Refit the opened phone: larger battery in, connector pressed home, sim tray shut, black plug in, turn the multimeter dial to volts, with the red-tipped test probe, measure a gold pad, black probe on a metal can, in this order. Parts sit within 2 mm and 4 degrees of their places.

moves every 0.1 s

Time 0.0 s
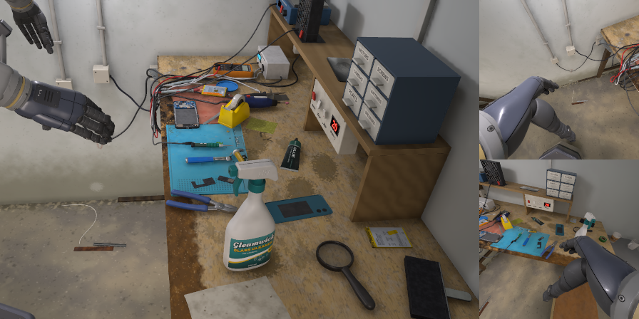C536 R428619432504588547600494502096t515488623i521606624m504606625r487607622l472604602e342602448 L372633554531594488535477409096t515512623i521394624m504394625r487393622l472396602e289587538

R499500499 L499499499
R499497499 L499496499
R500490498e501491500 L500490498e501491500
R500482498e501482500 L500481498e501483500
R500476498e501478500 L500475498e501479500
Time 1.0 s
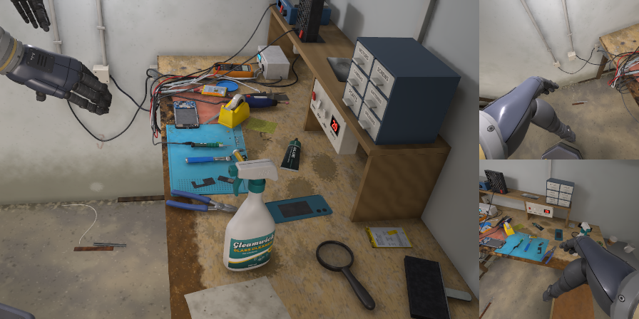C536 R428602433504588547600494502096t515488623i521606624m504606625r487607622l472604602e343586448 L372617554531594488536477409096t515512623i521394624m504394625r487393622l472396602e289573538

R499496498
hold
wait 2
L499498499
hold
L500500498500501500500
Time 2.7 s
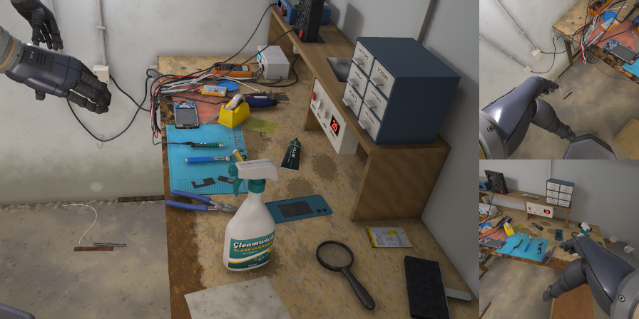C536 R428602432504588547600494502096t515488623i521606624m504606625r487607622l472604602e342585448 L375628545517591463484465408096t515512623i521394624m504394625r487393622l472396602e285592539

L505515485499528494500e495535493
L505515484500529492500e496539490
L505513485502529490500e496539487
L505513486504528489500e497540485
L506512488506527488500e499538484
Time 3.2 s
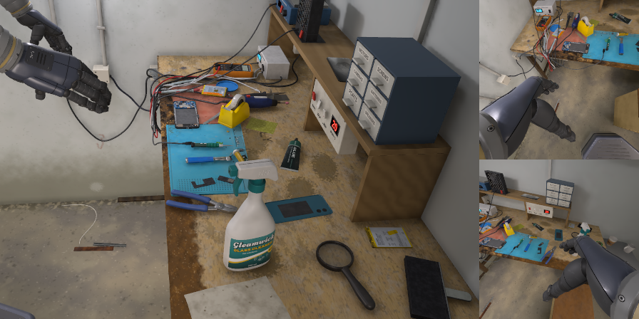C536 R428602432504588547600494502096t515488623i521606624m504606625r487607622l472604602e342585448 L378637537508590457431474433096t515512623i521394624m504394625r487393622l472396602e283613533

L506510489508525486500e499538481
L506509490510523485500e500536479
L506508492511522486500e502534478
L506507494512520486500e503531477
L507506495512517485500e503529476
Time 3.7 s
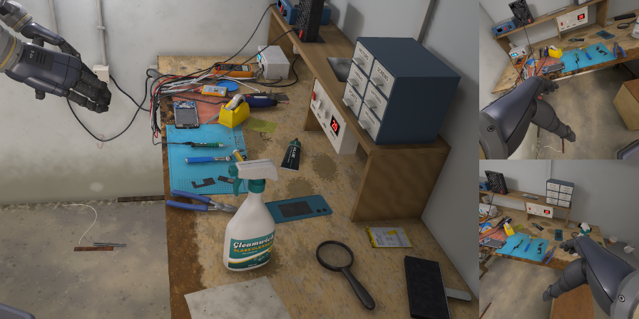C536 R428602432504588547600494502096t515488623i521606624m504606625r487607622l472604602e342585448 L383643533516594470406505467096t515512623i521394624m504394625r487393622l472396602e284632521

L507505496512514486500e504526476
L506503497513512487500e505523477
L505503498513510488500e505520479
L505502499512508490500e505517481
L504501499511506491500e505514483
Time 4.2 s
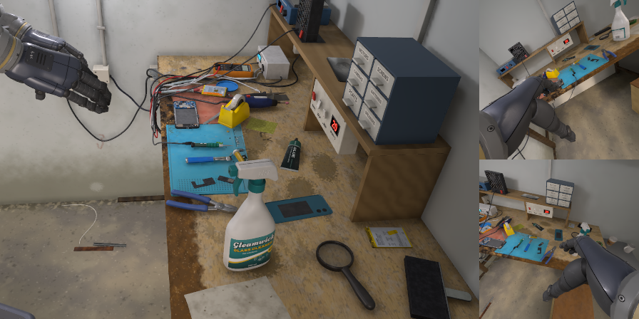C536 R428602432504588547600494502096t515488623i521606624m504606625r487607622l472604602e342585448 L387645533533594488406532493096t515512623i521394624m504394625r487393622l472396602e286644509

L503501500509505492500e504512485
L502501500507504494500
L502500499506502496500
L501500499504501497500
L500500499502501498500
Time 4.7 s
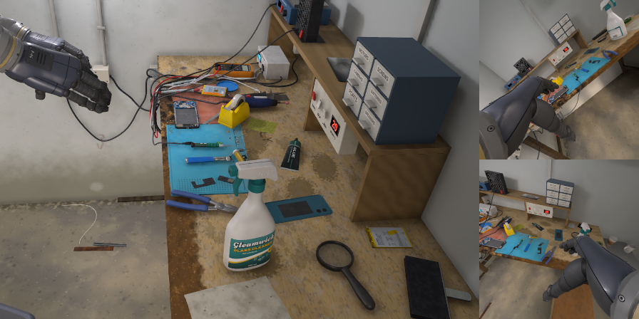C536 R428602432504588547600494502096t515488623i521606624m504606625r487607622l472604602e342585448 L389645534542591498409542503096t515512623i521394624m504394625r487393622l472396602e288649503

hold
hold
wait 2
L499498498
L499498497
hold
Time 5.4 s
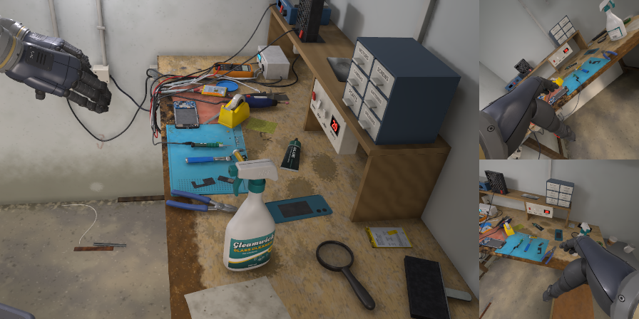C536 R428602432504588547600494502096t515488623i521606624m504606625r487607622l472604602e342585448 L389645534542591498410542504096t515512623i521394624m504394625r487393622l472396602e288649503

hold
hold
B501501500
B507506499
B515514498
B525523497
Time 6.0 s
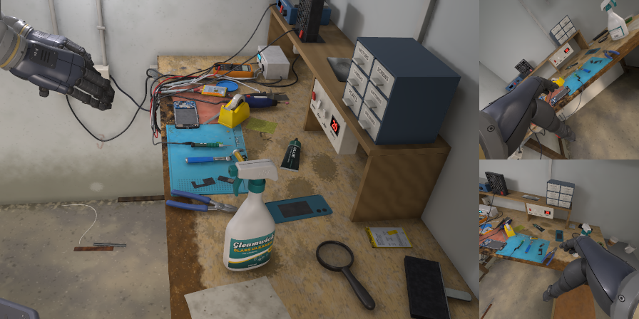C536 R429602435505588548600494501096t515488623i521606624m504606625r487607622l472604602e344585452 L390644536543590498410543504096t515512623i521394624m504394625r487393622l472396602e289649507

B532531496
B539536496
B543540495
B546542495
B546543494
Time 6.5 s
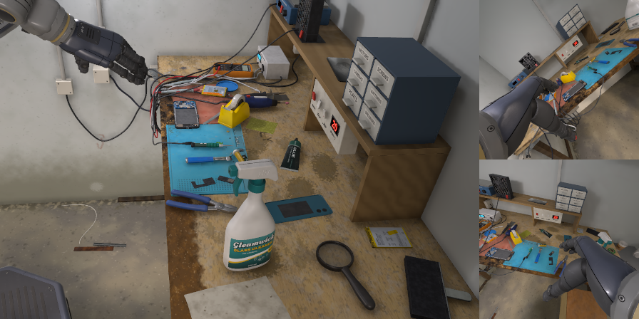C536 R440602462505588547600494500096t515488623i521606624m504606625r487607622l472604602e354585479 L402645564542591497410542505096t515512623i521394624m504394625r487393622l472396602e301649535

B545542494
B542540495
B538535496
B532529496
B524522497
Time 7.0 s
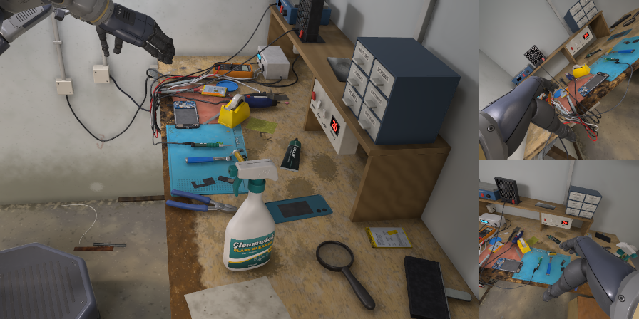C536 R451602488506588547600494498096t515488623i521606624m504606625r487607622l472604602e366585507 L415646591542591496410542507096t515512623i521394624m504394625r487393622l472396602e313649563

B515514498
B507506499
B505500500
B512497500
B523495499
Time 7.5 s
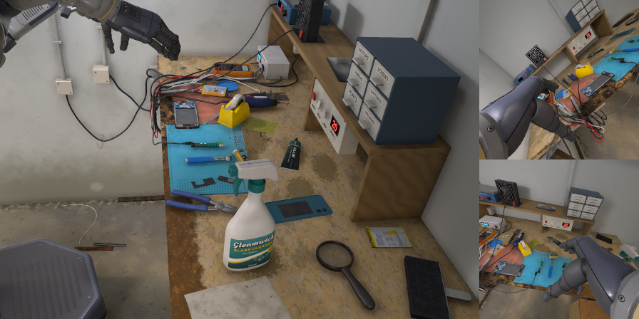C536 R455601492507588547600494497096t515488623i521606624m504606625r487607622l472604602e370585512 L420644595543590497410543508096t515512623i521394624m504394625r487393622l472396602e318649569

B533493498
B541491498
B547490498
B552489498
B555488498
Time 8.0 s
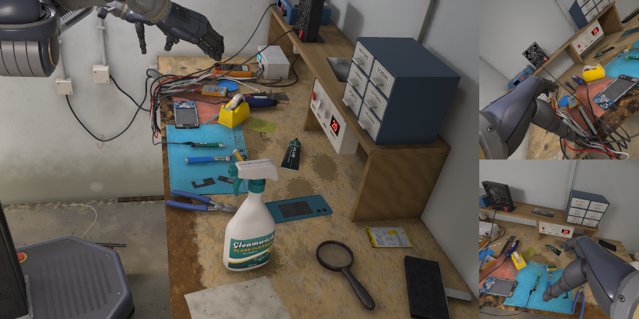C536 R481602498507588547600494497096t515488623i521606624m504606625r487607622l472604602e393585517 L447645601542591496410542508096t515512623i521394624m504394625r487393622l472396602e341649574

B557488498
B557488498
B555488498
B551489498
L498498498 B545490498
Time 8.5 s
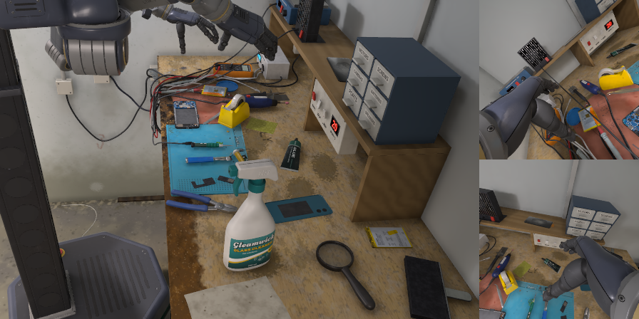C536 R509602503507588547600494496096t515488623i521606624m504606625r487607622l472604602e424585524 L475645606542591496410542509096t515512623i521394624m504394625r487393622l472396602e372649581

B539491498
B531493499
B522496499
B511498499
hold
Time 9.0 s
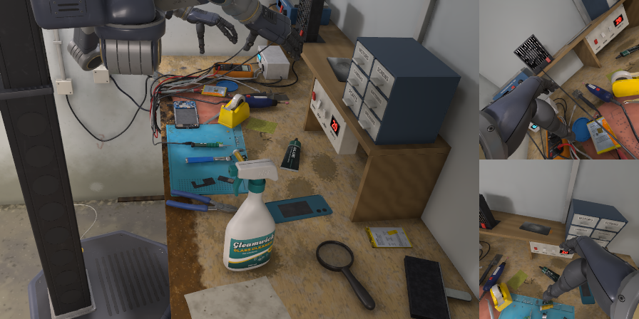C536 R524602506507588547600494495096t515488623i521606624m504606625r487607622l472604602e439585527 L491645609542591495410542509096t515512623i521394624m504394625r487393622l472396602e388649584

hold
hold
hold
hold
hold
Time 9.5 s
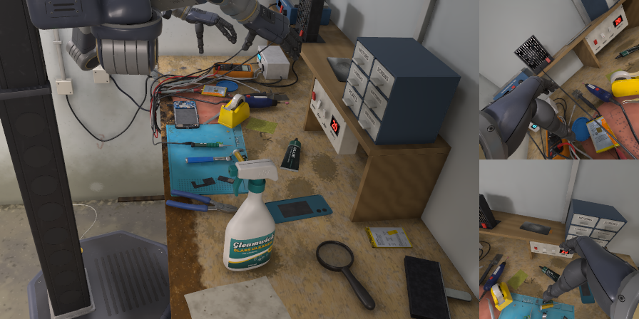C536 R523602506507588547600494495096t515488623i521606624m504606625r487607622l472604602e439585527 L490645609542591495410542509096t515512623i521394624m504394625r487393622l472396602e388649585

hold
hold
hold
hold
hold
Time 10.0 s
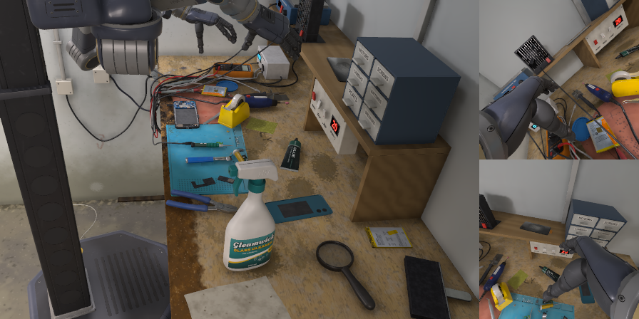C536 R523602506507588547600494495096t515488623i521606624m504606625r487607622l472604602e439585527 L490645609542591495410542509096t515512623i521394624m504394625r487393622l472396602e388649585

Ri501500500r500494501l500499500
Ri502500500m501500500r500467498l502482507
Rm502500500r502438474l505451500
Ri502500500m502500500r502444453l507437475
Rr503469451l505456455
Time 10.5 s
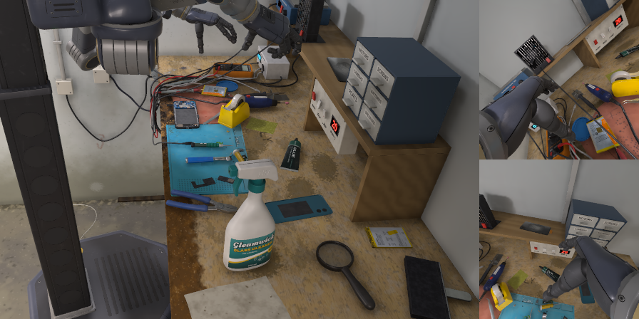C536 R523602506507588547600494495096t515488623i523605624m506606625r490542587l477545593e439585527 L490645609542591495410542509096t515512623i521394624m504394625r487393622l472396602e388649585

Rl503483458
Rr500499491l500499479
Rr500500498l501500496
Rr500500498l501500498 Lt503498501i500498499
Lt530479502i501490496m500493499r500498499
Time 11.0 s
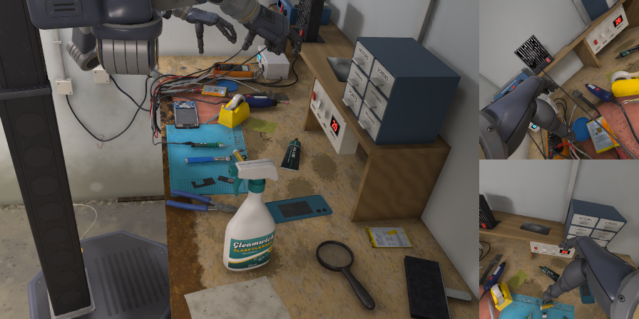C536 R523602506507588547600494495096t515488623i524605624m506606625r490540569l479538561e439585527 L490645609542591495410542509096t517511624i521394624m504394625r487393622l472396602e388649585

Rr500500498l500501498 Lt556449491i503474485m500482496r499488496l498497498
Rr500500498 Lt556422471i505467477m500468489r497480491l494491493
Lt521411454i505472477m500463480r496468480l490485487
Lt490431460i503482483m500476485r496476482l490482483
Lt479461477i501492491m501489491l493488488
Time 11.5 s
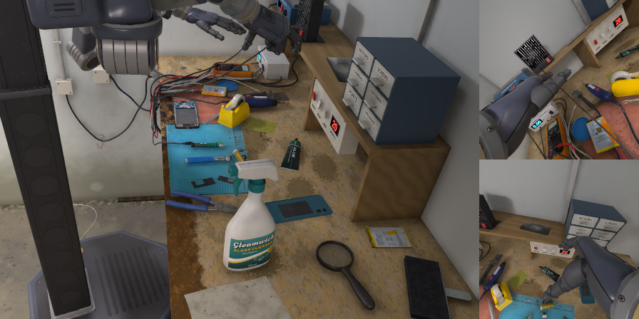C536 R523602506507588547600494495096t515488623i524605624m506606625r490540567l479539560e439585527 L490645609542591495410542509036t569406579i526359600m504352607r483360602l462380590e388649585

Lt488488493i500499499m500496496r499499499l498497497
Lt493503504i494520517m500515511r500508508l499500500
Lt493518511i491552528m499563519r502540520l502519514
Lt484532512i491578523m501598491r505584504l508556514
Lt473542503i497570509m502585456r507590462l515578486
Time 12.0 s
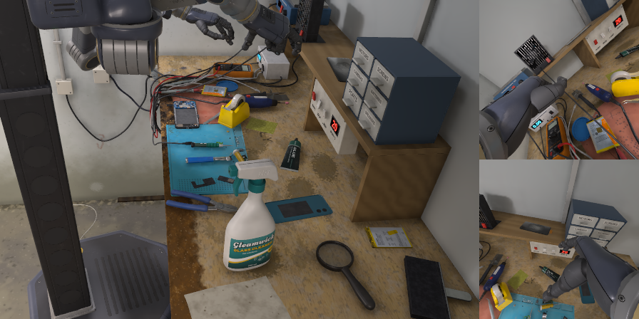C536 R523602506507588547600494495096t515488623i524605624m506606625r490540567l479539560e439585527 L490645609542591495410542509000t548422588i516421629m504434615r486424618l466417605e388649585

Lt471538494i500541499m503543451r505557448l514561459
Lt479527494r503517460l511526462
Lt489513497i500504499l504504482
Lt496503498i500502499r500500495l501500494
R500502496499500500500 Lt497502498i500505498r500500498l500500496
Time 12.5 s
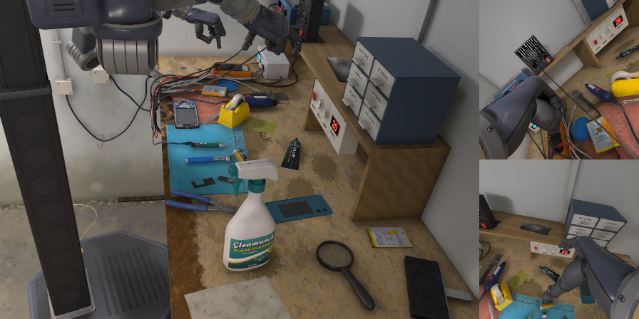C536 R523602505507588547600494495096t515488623i524605624m506606625r490540567l479539560e439585527 L490645609542591495410542509000t523454582i517448626m506456575r490460567l478462562e388649585

R501506491497500499500
R504513482495501498500 Li500502500
R507522473492502497500 Li500501500
R508528466489502497500 Li500501500
R509530462488502497500e520521499
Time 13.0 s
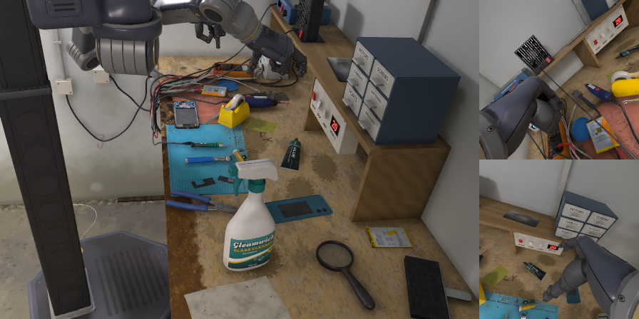C536 R527613493513593533599489494096t515488623i524605624m506606625r490540567l479539560e445592527 L490645609542591495410542509000t521456581i517451625m506456575r490460566l478462560e388649585

R509531461488502496500e518524498
R509532461487502496500e516529496
R509533461487502496500e516532493
R509533461487503496500
R511531461488502497500
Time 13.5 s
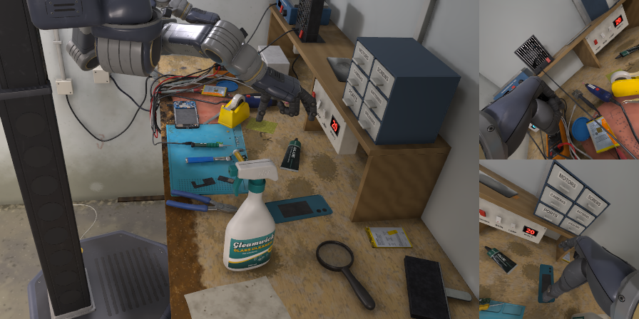C536 R534631471521597510598480494096t515488623i524605624m506606625r490540567l479539560e454608524 L490645609542591495410542509000t521456581i517452625m506456575r490460566l478462560e388649585

R513528461489501498500
R518523461492500499500
R525517460495497501500e553514478
R530512460498495503500e564505472
R533509460500495504500e564501466
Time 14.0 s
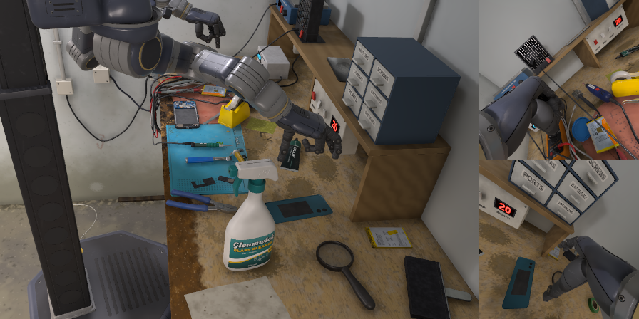C536 R547642450519598500598481501096t515488623i524605624m506606625r490540567l479539560e479619513 L490645609542591495410542509000t521456581i517452625m506456575r490460566l478462560e388649584

R533509460500495505500e558498462
R534509461500494505500e550496460
R535511466500492504500e540496461
R537514474500491503500e531497464
R539517481499490503500e524498467
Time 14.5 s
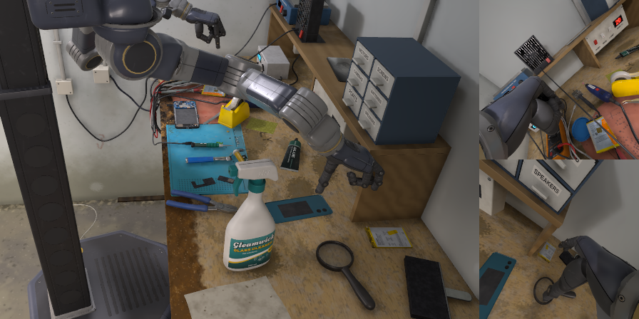C536 R567649433509600502598490516096t515488623i524605624m506606625r490540567l479539560e505617493 L490645609542591495410542509000t521456581i517452625m506456575r490460566l478462560e387649584

R541519485499490504500e521498467
R541520487499490503500e518497467
R538521490499490502500e515498468
R535521493499492502500e512497471
R532521497499494502500e509497475
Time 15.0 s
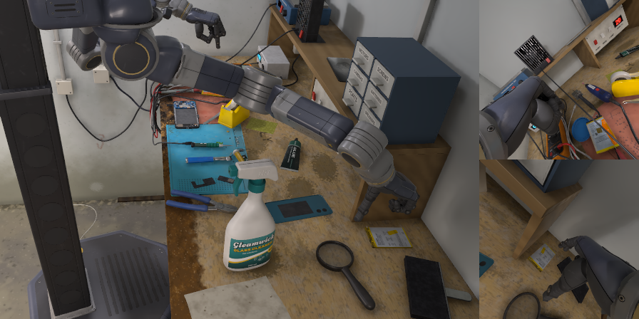C536 R588661428502600501594498533096t515488623i524605624m506606625r490540567l479539560e515615475 L490645609542591495410542509000t521456581i517452625m506456575r490460566l478462560e387649584

R529520500499495501500e507498478
R526519502499496500500e506499480
R522516502499497500500
R516511502
R509506501500499500500
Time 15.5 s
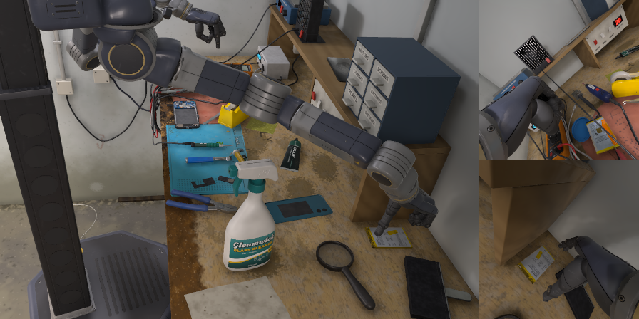C536 R600670429500600500592500539096t515488623i524605624m506606625r490540567l479539560e518614464 L490645609542591495410542509000t521456581i517452625m506456575r490460566l478462560e387649585

hold
hold
hold
hold
R499500500
hold
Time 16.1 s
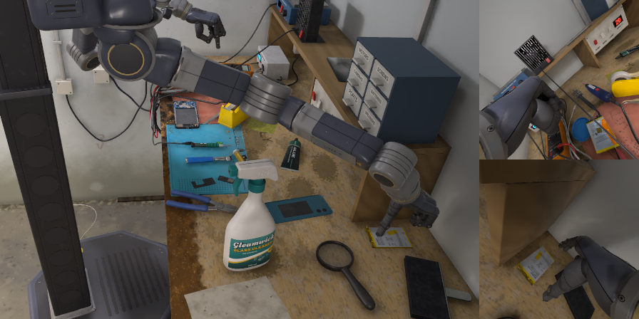C536 R600670429500600500592500540096t515488623i524605624m506606625r490540567l479539560e519614463 L490645609542591495410542509000t521456581i517452625m506456575r490460566l478462560e387649585

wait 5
R499498499
hold
hold
hold
R500505500
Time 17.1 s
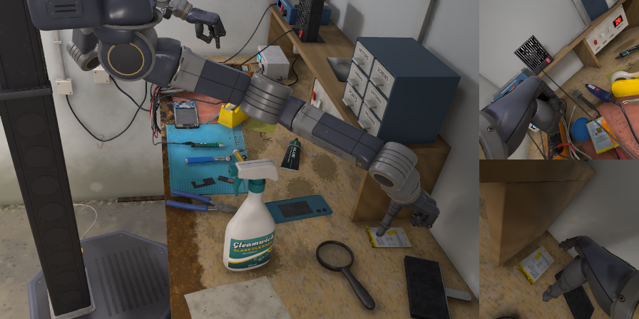C536 R600670429500600500592500540096t515488623i524605624m506606625r490540567l479539560e519614463 L490645609542591495410542509000t521456581i517452625m506456575r490460566l478462560e387649585

R501511501
R502518501
R503522501
R502521501
R502517501
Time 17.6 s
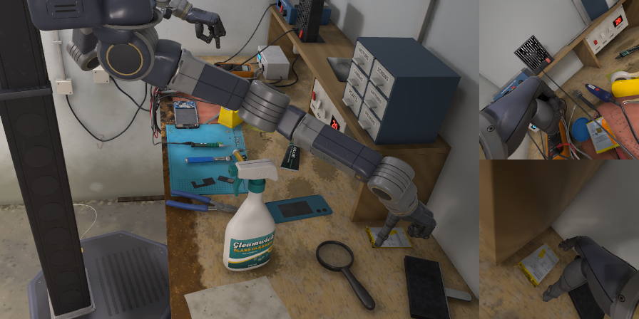C536 R602678429499600500592500540096t515488623i524605624m506606625r490540567l479539560e518617459 L490645609542591495410542509000t521456581i517452625m506456575r490460566l478462560e387649585

R500513500
R499509499
R499505500
R499504501
hold
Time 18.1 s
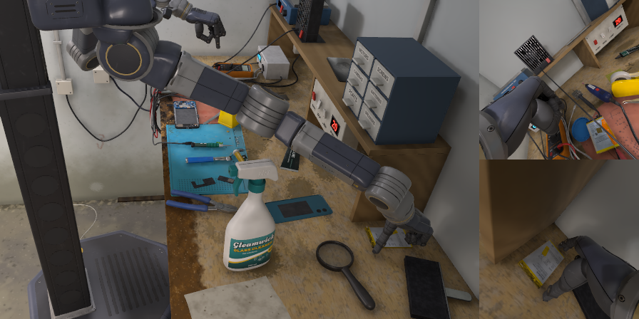C536 R602685430500600500592500540096t515488623i524605624m506606625r490540567l479539560e517619457 L490645609542591495410542509000t521456581i517452625m506456575r490460566l478462560e387649585

hold
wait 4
R498499499
R496500499
R494500500
R491500501500501500500
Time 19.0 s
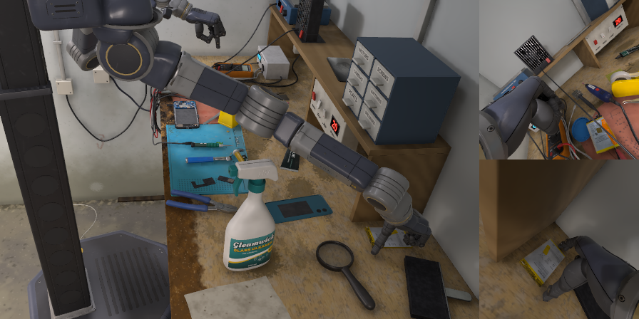C536 R601685429500600500592500540096t515488623i524605624m506607625r490540567l479539560e517620458 L490645609542591495410542509000t521456581i517452625m506456575r490460566l478462560e387649585

R489500501500503500500e497503514
R488500502500504500500e496503516
R487500503500506500500
R487500503500508500500
R487500504500509501500m501499500
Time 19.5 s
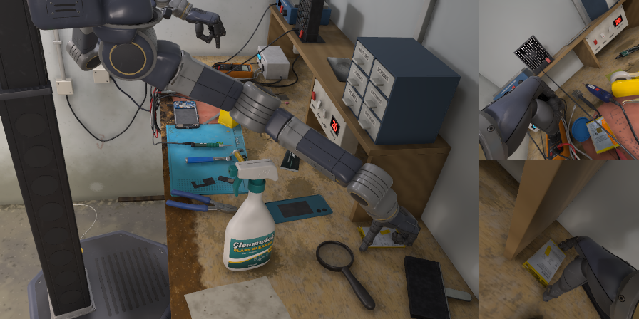C536 R595685430501600500595499531096t515488623i524606624m506607625r490540567l479539560e514623468 L490645609542591495410542509000t521456581i517452625m506456575r490460566l478462560e387649584

R488500504500510501500
R488500504500511500500m500498500
R488500504500511500500
R491500504500509501500
R493499503500506501500m500499501
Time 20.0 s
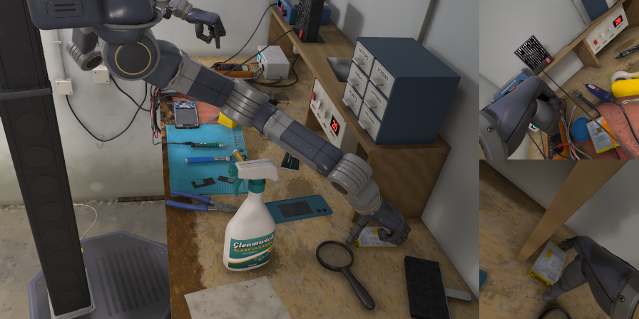C536 R589685433500600500599500512096t515488623i524606624m506606625r490540567l479539560e508626478 L490645609542591495410542509000t521456581i517452625m506456575r490460566l478462560e387649584

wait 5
Rm500499500
hold
hold
hold
R500497500
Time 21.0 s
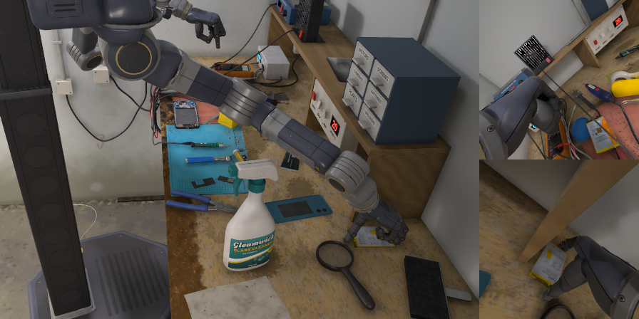C536 R589685433500600500600500510096t515488623i524606624m506606625r490540567l479539560e507626479 L490645609542591495410542509000t521456581i517452625m506456575r490460566l478462560e387649584

R500495500t500504501i500493501m500496500
R501494502500501499500t500505501i500492501m500495500
R501495504t500504501
R501497504500501499500t500505501m500495500
R501498504500502499500t500510502i500496501r500501498l500500499e499497506
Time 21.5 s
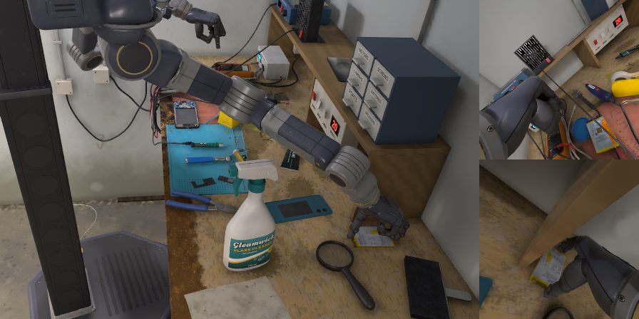C536 R589683435501600500600499508089t515494625i524598625m506599625r490540567l479539560e507626481 L490645609542591495410542509000t521456581i517452625m506456575r490460566l478462560e387649584

R500498505500502499500t500503500i500501500r500500499l501500500
R500498506500501499500t500507501i500496501m500497500r500500499l500500499
R500501503500501499500t500497499i500502500m500500499l500500501
R500504501m500501500
R499505500
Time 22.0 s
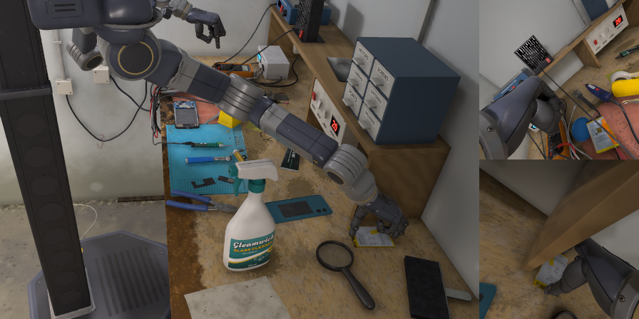C536 R590683437503600500600497506086t515497625i524597626m506598625r490540566l478539560e506625483 L490645609542591495410542509000t521456581i517452625m506456575r490460566l478462560e387649584

R499504500l501500500
hold
Rt500499500
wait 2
Rt500498500
R499502500
R499503500
hold
Rt501507500i500494500m500492500
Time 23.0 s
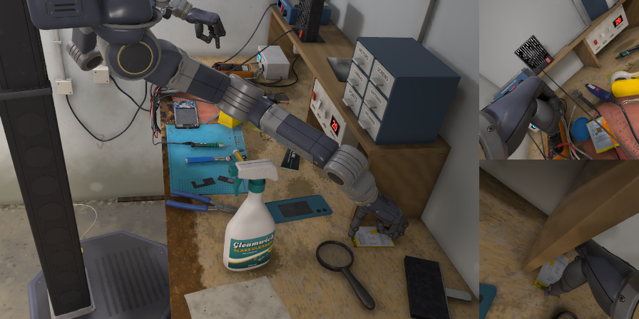C536 R590684437502600500600498506087t514496625i524598626m506598625r490540566l479539560e506626483 L490645609542591495410542509000t521456581i517452625m506456575r490460566l478462560e387649584

Rt501501500i500501500m500499500
Rt501507501i500498500m500497500r500500499l500500499
Rt501516501i499494500m500494500r500500497l500500497
Rt501521501i499490501m500490500l501500497
Rr500500497
